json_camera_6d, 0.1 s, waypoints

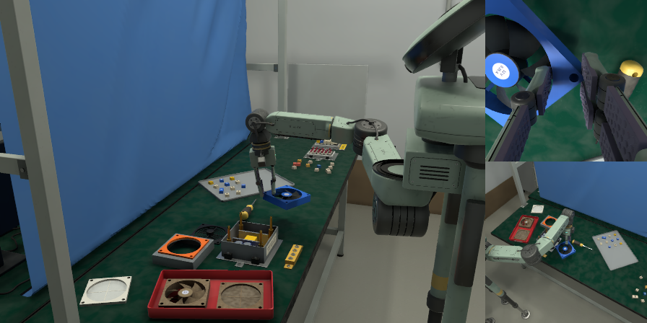R 85 96 1550, 14 94 31, -99 11 13, 27. Base. Camera 712, -2 -95 -31
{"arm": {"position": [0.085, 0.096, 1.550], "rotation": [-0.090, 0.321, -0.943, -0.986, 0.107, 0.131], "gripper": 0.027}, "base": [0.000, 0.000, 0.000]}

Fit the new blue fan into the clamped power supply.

{"arm": {"position": [0.030, 0.074, 1.466], "rotation": [-0.666, 0.240, -0.706, -0.738, -0.074, 0.671], "gripper": 0.022}, "base": [0.001, 0.000, 0.000]}
